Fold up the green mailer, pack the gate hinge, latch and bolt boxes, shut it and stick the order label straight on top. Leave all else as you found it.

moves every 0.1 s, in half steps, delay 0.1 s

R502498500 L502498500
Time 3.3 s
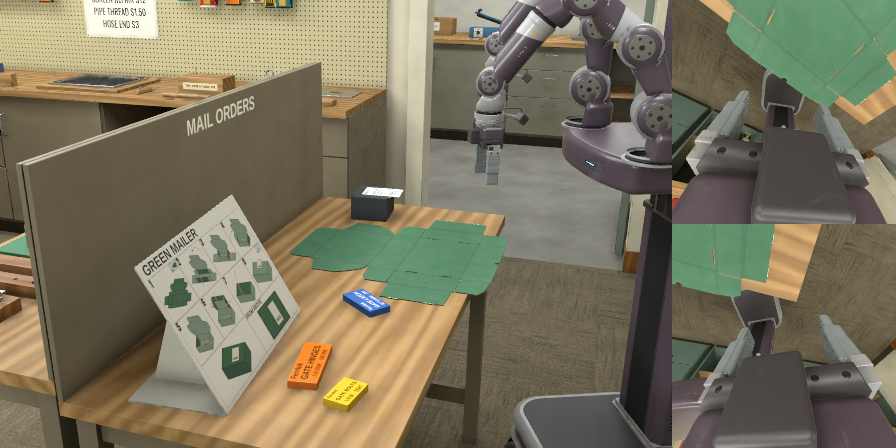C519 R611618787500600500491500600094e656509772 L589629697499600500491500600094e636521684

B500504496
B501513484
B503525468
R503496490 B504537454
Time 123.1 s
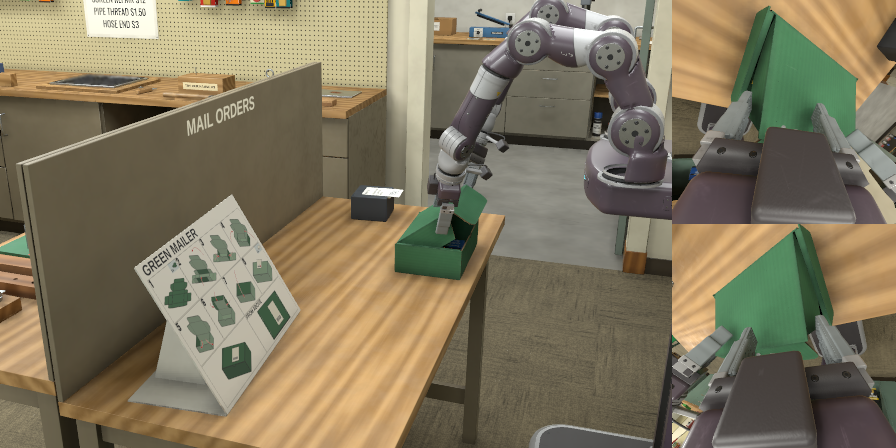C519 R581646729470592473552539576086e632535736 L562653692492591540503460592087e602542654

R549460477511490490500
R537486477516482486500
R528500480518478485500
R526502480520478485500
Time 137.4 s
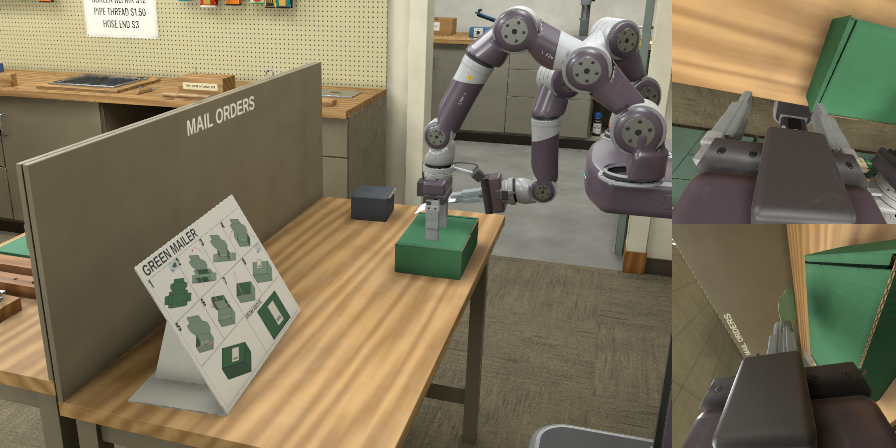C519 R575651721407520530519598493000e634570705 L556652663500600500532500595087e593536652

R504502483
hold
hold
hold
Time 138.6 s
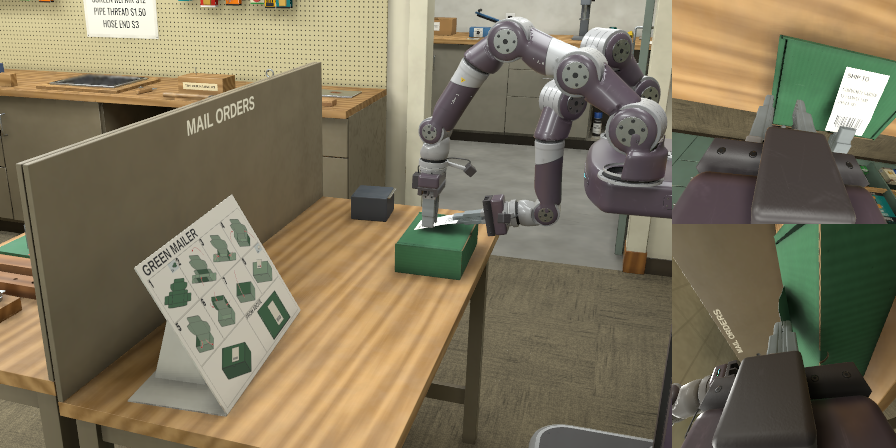C519 R575662714407520531519598494000e634582698 L555656691496600501532501595030e595544668

L498514609
L496512607503502504500
L497512599503502506500
L500508561
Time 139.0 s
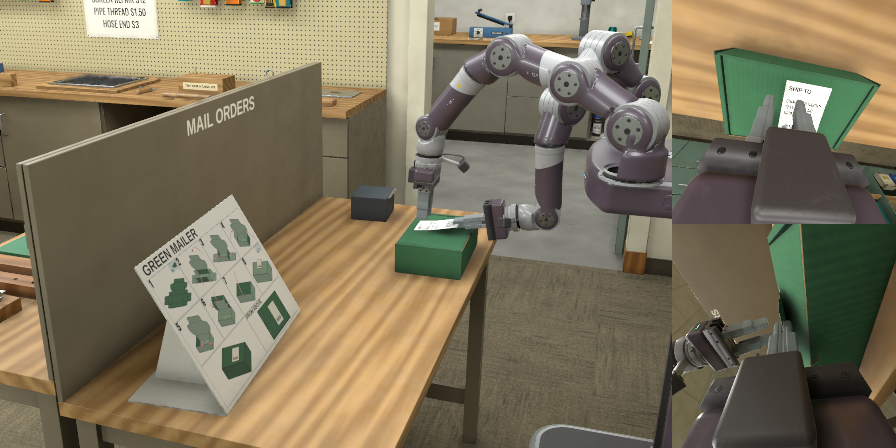C519 R576664713407520531519598493000e634584698 L554659714494600501532501595030e597554681

R502498500 L503500520
hold
hold
L502522500502498502500
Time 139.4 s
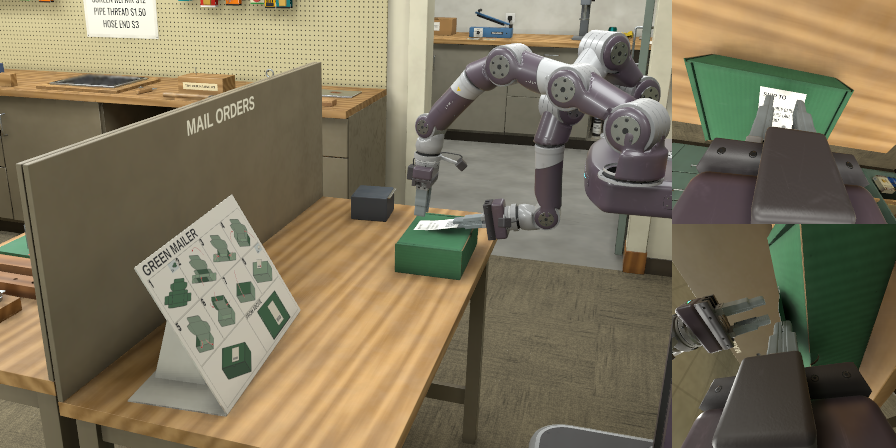C519 R576664714407520531519598493000e634584698 L554660722492600502532501595030e598558684

L506544499504498501500
L506542499
L502526500
L502514500
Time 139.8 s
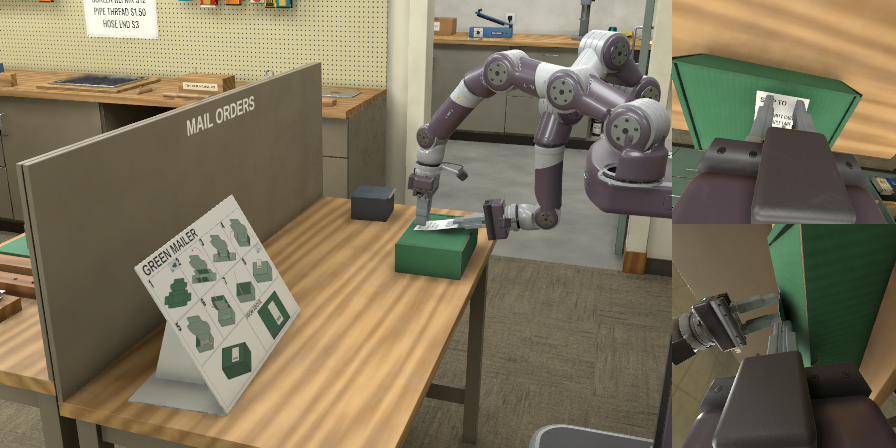C519 R576664714407520531519598493000e634584698 L554667722491600504532499595030e597563685

hold
hold
R504498499500500500514
L502504498
hold
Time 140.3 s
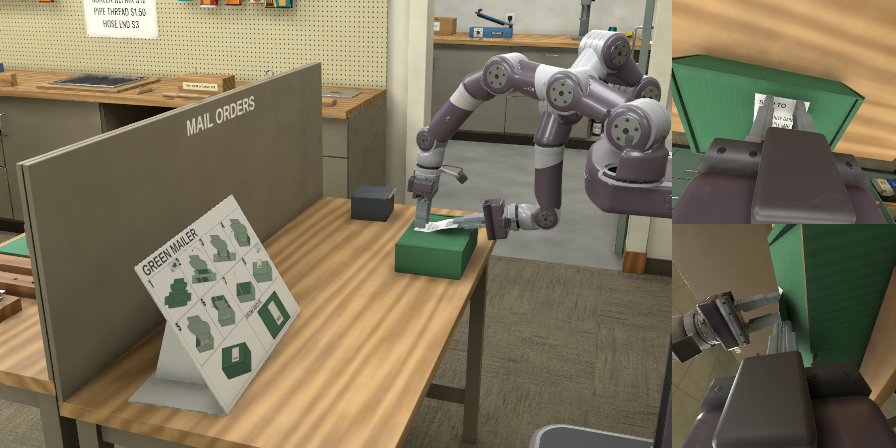C519 R575664714407521531519598493000e634584698 L554668722491600504532499595030e597564685

hold
hold
hold
hold
hold
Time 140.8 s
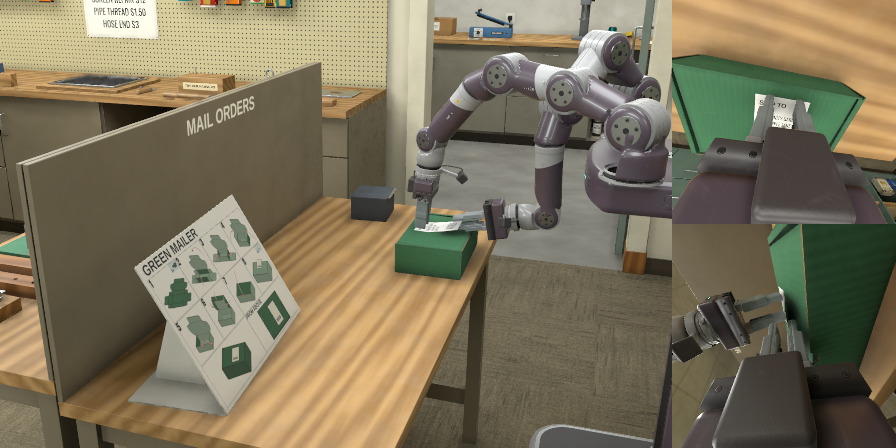C519 R576664714407521531519598493015e634584698 L554668722491600504532499595030e597564685

hold
hold
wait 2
R508498501
R525498503
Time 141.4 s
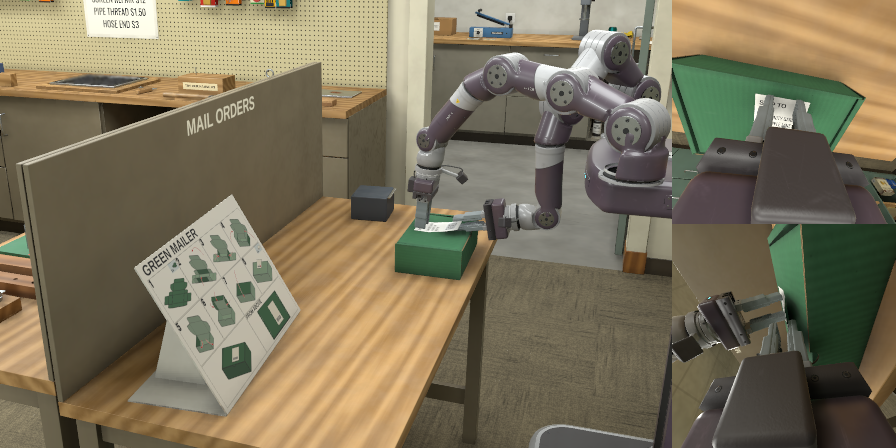C519 R576664714407520531519598493015e634584698 L554668722491600504532499595030e597564685

R538496513
R546494528
R549492548e493498525 Le500504500
R543488567e480498547 Le500504498
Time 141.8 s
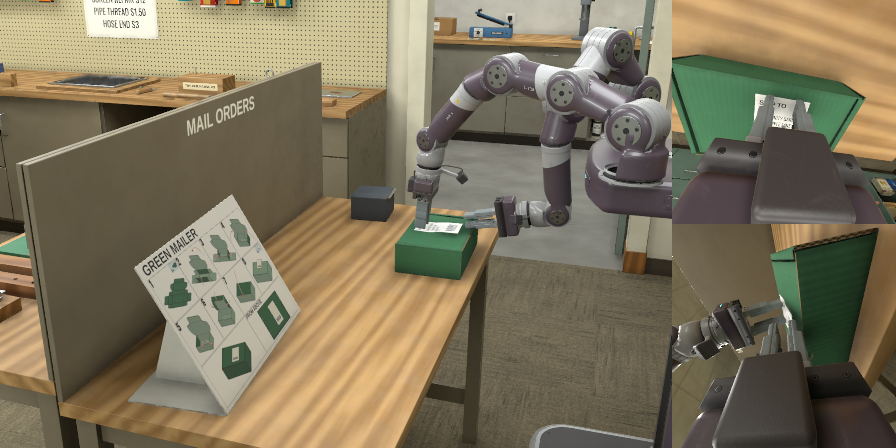C519 R585663718407521531520598493015e636583699 L554668722491600504532499595030e597564685

R539484582e471496572 L510498497e500502500
R536476590 L521488493
R534470592 L537482487
R537468594 L546488484
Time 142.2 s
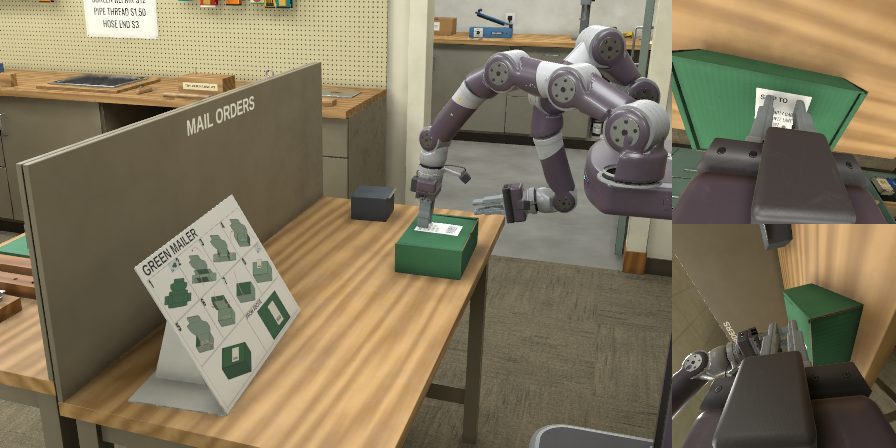C519 R592660737407521530520598493015e631581714 L557667721491600504532499595030e598562685

R530476573 L541502487
R514488532 L521514493
L507516495
L501508494
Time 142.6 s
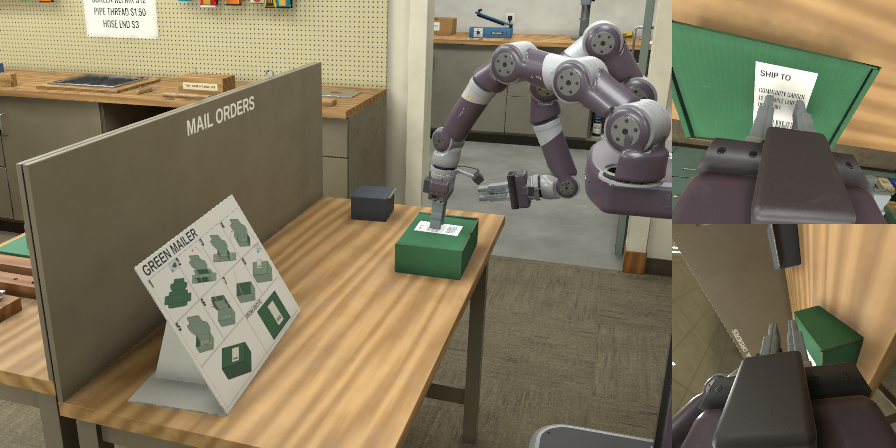C519 R597656749407521531520598493015e634577736 L564668720491600504532499595030e601558685

L509496493
L521486489
L533482488
L544490484
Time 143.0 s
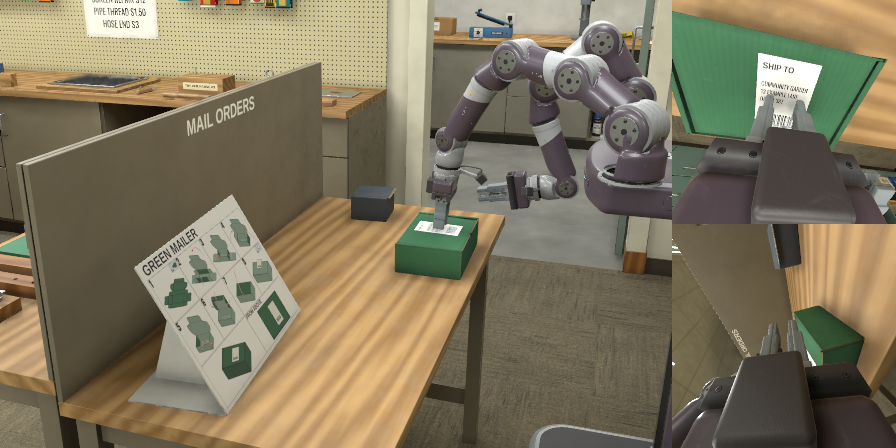C519 R597656749407521531520598493015e634578736 L566667718491600504531499595030e602556685

L539504487
L521516491
L509514495
L504506497
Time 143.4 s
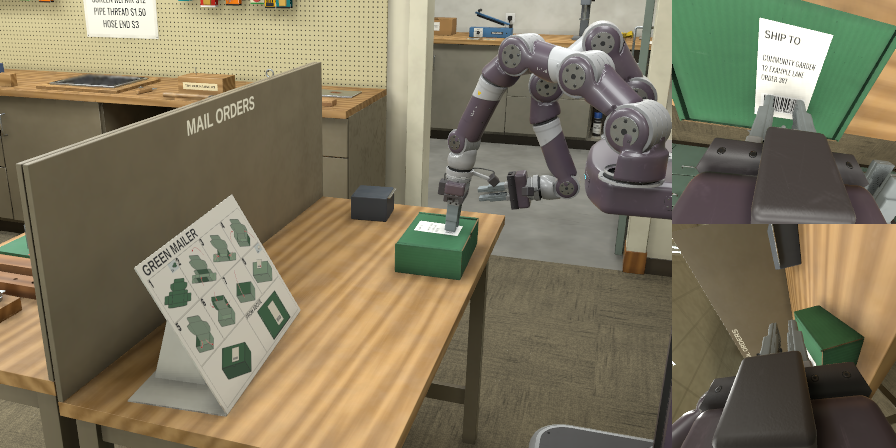C519 R597656749407521531519598493015e634578736 L573668716491600504532499595030e605553685

L502494498
L502482498
L502478500
hold
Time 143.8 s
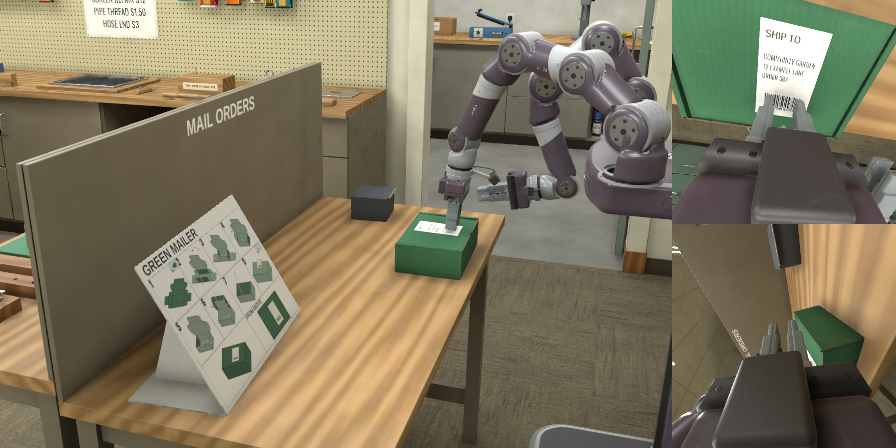C519 R597656749407521531520598493015e634578736 L573666716491600504532499595030e605552685

hold
hold
R506494513500500500540 L510466481500500498530
R512490527500500502540 L519436461
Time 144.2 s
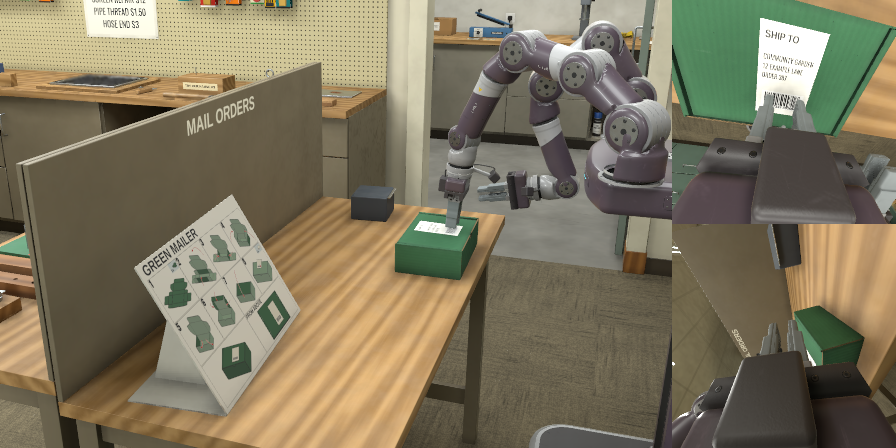C519 R597656749407521531520598493016e634578736 L574665716492600504532499595030e606551685

R514490530500500502531 L525434444497500496500
R514490530 L523444430497500494500
R512488531 L520448423497500492500
R510490529 L520450421497500492500
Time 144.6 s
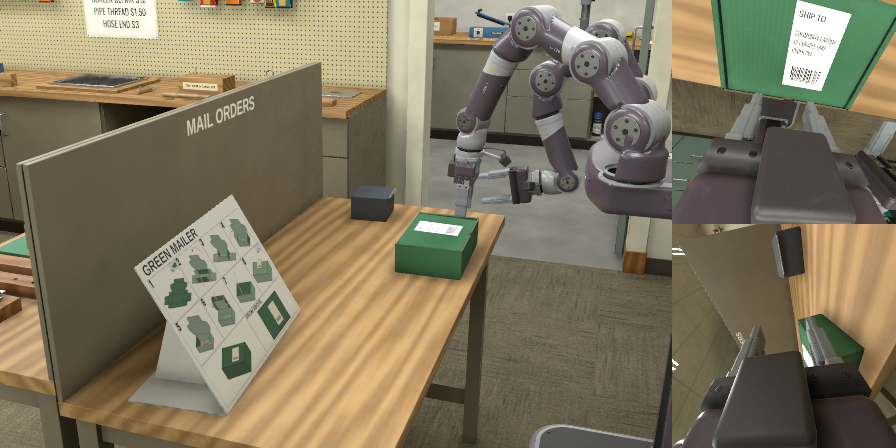C519 R599654756407520531519598493060e638576746 L578651703494600503532499595060e609537676

R512490529 L520450423497500492500
R514490528 L521452429497500492500
R508494517 L514470456
L506490483
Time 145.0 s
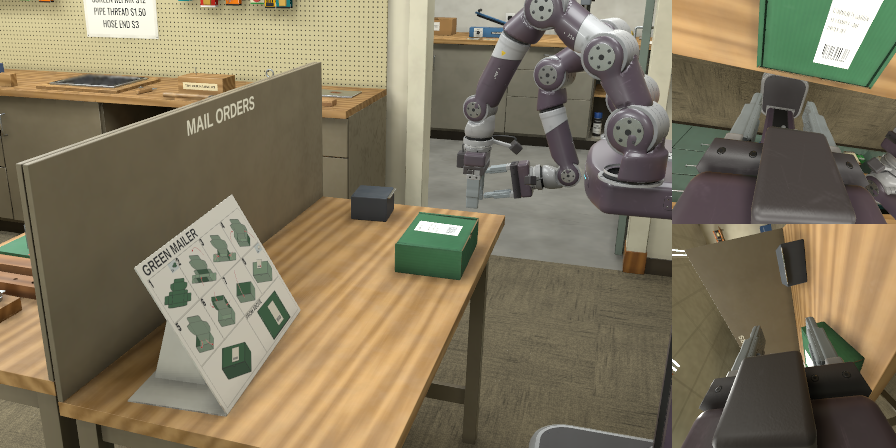C519 R602652763407520531519598493060e644574755 L582641688499600502532498595060e613526664

R500498500
hold
hold
hold
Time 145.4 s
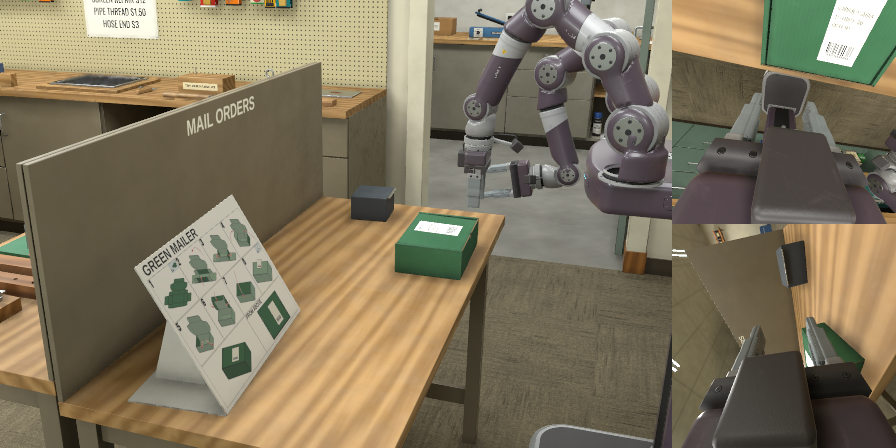C519 R601652763407520531519598493060e644573756 L582641687500600501532499595060e613525663

hold
L501496496
hold
Le491496509
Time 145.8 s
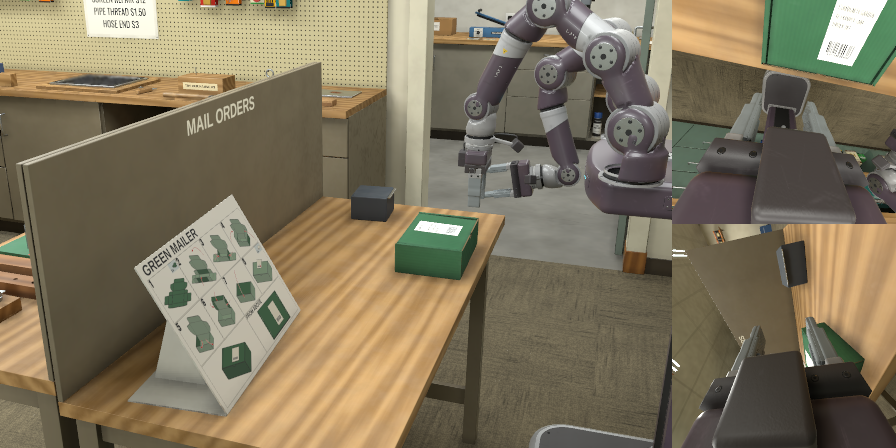C519 R601652763407520531519598493060e644574756 L582641687500600501532499595060e613525663

Le493496507
hold
hold
hold
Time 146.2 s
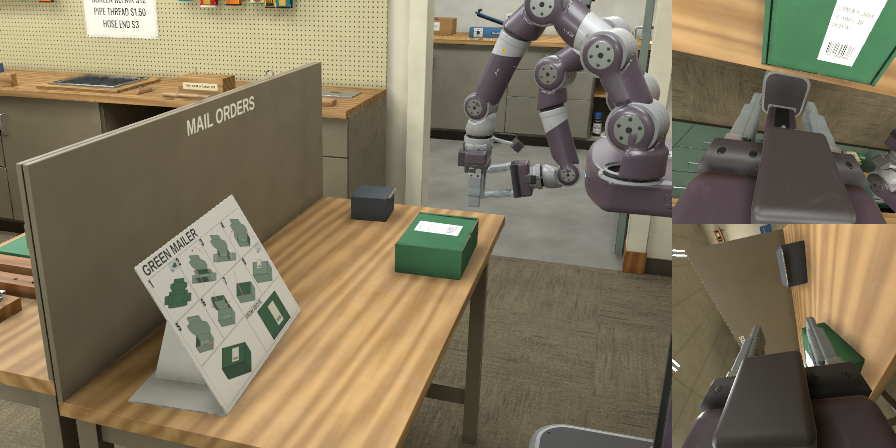C519 R601652763407520531519598493060e644574756 L582641687500600501532499595060e612524663

hold
R502498498
hold
hold
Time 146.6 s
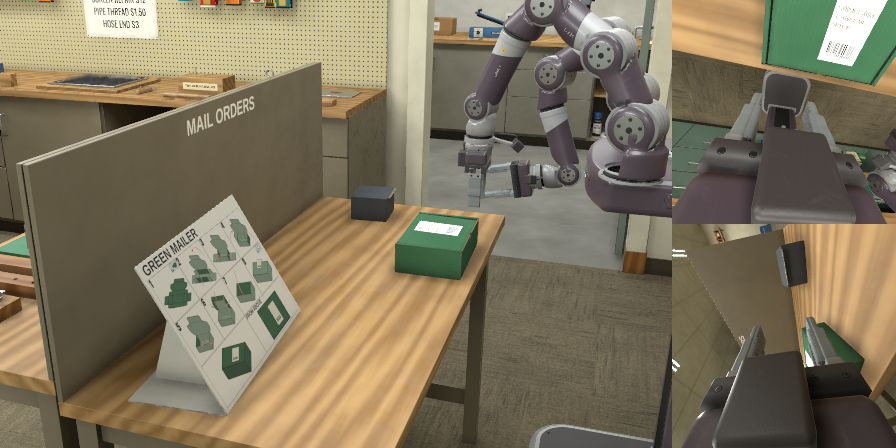C519 R602652763407520531519598493060e644574756 L582641687500600501532499595060e612524663

hold
hold
hold
hold
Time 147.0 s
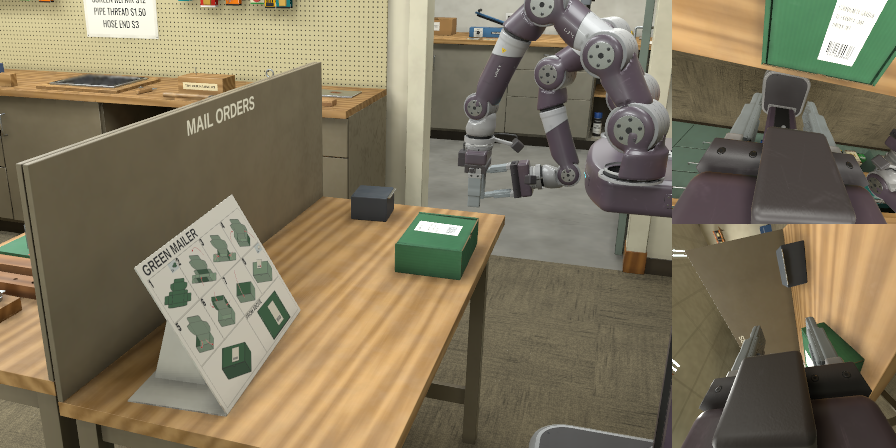C519 R601652763407520531519598493060e644574756 L582641687500600501532499595060e612524663

done
